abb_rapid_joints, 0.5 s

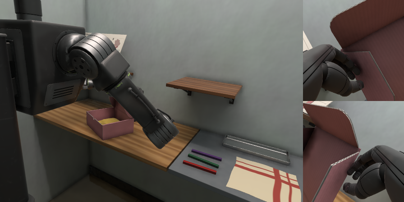R joints 28 34 -48 111 -8 -38 66, 568 -50 226, 53 41 -74, 78 11 62, 14, tips 12 26 104, 18 53 105, 3 52 105, -10 53 102, -23 55 92. L joints 59 46 -81 69 19 26 63, 660 174 216, 44 -62 -65, -59 35 -73, 10, tips 13 -28 104, 18 -50 105, 4 -51 105, -10 -51 102, -23 -52 92. Torso joints 822. Base. Camera -332 -563 528, 87 39 -29, 42 -90 7
T_ROB_R: MoveAbsJ [27.5,33.5,-48.5,110.9,-7.5,-38.2,66.4], vmax, fine, tool0;
T_ROB_R: g_MoveTo 13.9;
T_ROB_R: Set_thumb [12.3,26.1,104.2];
T_ROB_R: Set_index [17.9,52.5,105.2];
T_ROB_R: Set_middle [3.4,52.5,104.8];
T_ROB_R: Set_ring [-10.3,53.3,102.3];
T_ROB_R: Set_little [-23.4,54.9,91.7];
T_ROB_L: MoveAbsJ [59.3,45.6,-81.4,68.5,18.9,25.6,63.3], vmax, fine, tool0;
T_ROB_L: g_MoveTo 10.2;
T_ROB_L: Set_thumb [12.8,-27.8,104.5];
T_ROB_L: Set_index [17.7,-50.5,104.8];
T_ROB_L: Set_middle [3.6,-50.7,105.5];
T_ROB_L: Set_ring [-10.3,-51.0,102.3];
T_ROB_L: Set_little [-23.2,-52.5,91.9];
Set_torso [822.2];
Set_base [0.0,0.0,0.0];

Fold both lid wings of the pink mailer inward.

T_ROB_R: MoveAbsJ [27.3,36.2,-49.8,112.8,-10.9,-37.6,62.8], vmax, fine, tool0;
T_ROB_R: g_MoveTo 44.2;
T_ROB_R: Set_thumb [12.2,13.0,104.2];
T_ROB_R: Set_index [17.6,75.1,104.5];
T_ROB_R: Set_middle [3.3,65.6,104.8];
T_ROB_R: Set_ring [-10.3,66.1,102.4];
T_ROB_R: Set_little [-23.4,68.0,91.8];
T_ROB_L: MoveAbsJ [59.4,45.3,-80.9,62.8,15.6,33.1,58.9], vmax, fine, tool0;
T_ROB_L: g_MoveTo 43.6;
T_ROB_L: Set_thumb [12.8,-12.8,104.5];
T_ROB_L: Set_index [17.2,-73.5,103.6];
T_ROB_L: Set_middle [3.6,-65.8,105.5];
T_ROB_L: Set_ring [-10.3,-65.5,102.4];
T_ROB_L: Set_little [-23.2,-68.1,92.1];
Set_base [0.0,0.1,0.0];
